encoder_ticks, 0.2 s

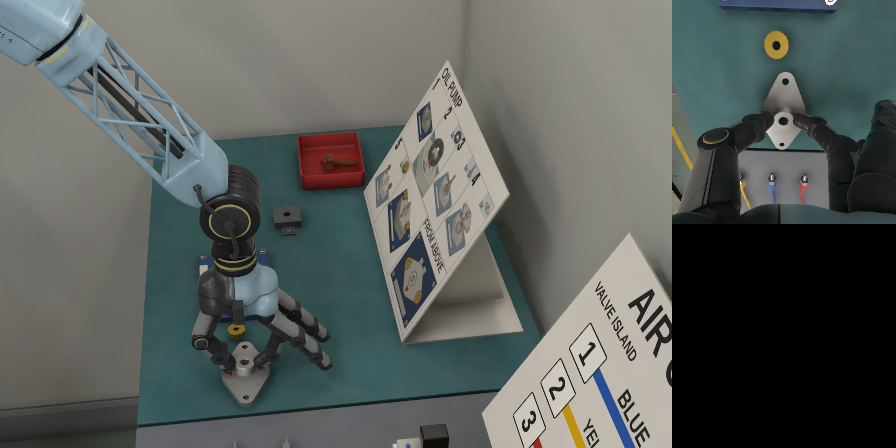R joints 24 40 8 105 -9 36 -1, 678 -205 34, -1 0 -100, 98 -18 -1, 24, tips 0 -25 176, 30 118 163, 0 22 178, -30 117 163. Torso joints 488. Camera 537 -1343 1091, 20 79 -58, 96 -27 -3
2323,2504,2135,3243,1950,2458,2036,24,0,-25,176,30,118,163,0,22,178,-30,117,163,488

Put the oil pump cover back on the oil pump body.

2327,2479,2139,3242,1956,2483,2032,9,0,-17,174,30,110,169,0,11,174,-30,109,168,488
